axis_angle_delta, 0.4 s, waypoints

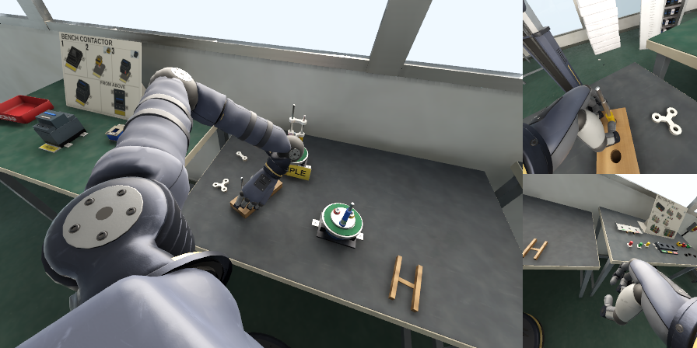R 360 -400 241, 0 26 -97, 100 0 0, 11, tips 17 28 106, 18 66 108, 6 43 74, -10 40 66, -21 39 59. L 330 416 44, -13 40 -91, 95 32 0, 11, tips 18 -28 107, 18 -65 108, 6 -43 74, -10 -40 66, -22 -39 60. Base. Head 50 47. Camera 102 61 606, 44 52 -73, 76 -65 0

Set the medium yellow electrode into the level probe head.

right position: 0.0 0.0 0.0; gripper: 1.1; thumb: 0.0 0.0 0.0; index: 0.0 0.0 0.0; middle: 0.0 0.0 0.0; ring: 0.0 0.0 -0.1; little: 0.0 0.0 0.0
left position: 0.0 0.0 0.0; gripper: 0.4; thumb: 0.0 -0.5 0.0; index: 0.1 0.7 0.0; middle: 0.0 0.0 0.0; ring: 0.0 -0.1 0.0; little: 0.0 0.0 0.0
base: 0.0 0.0 0.0
